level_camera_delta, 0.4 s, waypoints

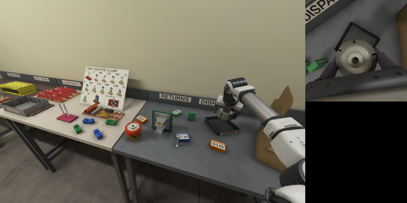R 421 385 534, 26 91 33, 80 0 -60, 89. Base. Camera 514, 0 49 87, 100 0 0

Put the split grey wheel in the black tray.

R522555530500500500494
